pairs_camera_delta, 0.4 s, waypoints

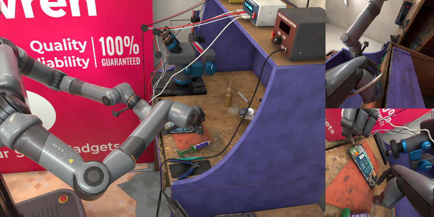R 146 74 1170, 53 60 60, -7 -68 73, 17, tips 17 23 124, 26 70 125, 6 44 75, -13 40 66. L -17 84 1227, 67 67 32, -35 -9 93, 0, tips 15 -36 107, 25 -56 110, 6 -45 63, -14 -43 56. Base. Camera 887, 0 -81 -58

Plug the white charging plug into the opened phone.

R: position x=+36 y=-12 z=+37 rotation rx=-3.8 ry=-7.8 rz=+20.6 grip=+1 thumb thumb_x=+0 thumb_y=-1 thumb_z=+0 index index_x=+0 index_y=+0 index_z=+0 middle middle_x=+0 middle_y=+0 middle_z=-1 ring ring_x=+0 ring_y=+0 ring_z=-1 | L: position x=+0 y=+0 z=+0 rotation rx=+0.1 ry=+0.0 rz=-0.1 thumb thumb_x=+5 thumb_y=-16 thumb_z=-8 index index_x=-1 index_y=+16 index_z=-11 middle middle_x=+0 middle_y=+0 middle_z=+0 ring ring_x=+0 ring_y=+0 ring_z=+0 | base forward=+0 left=+0 turn_left=+0.0
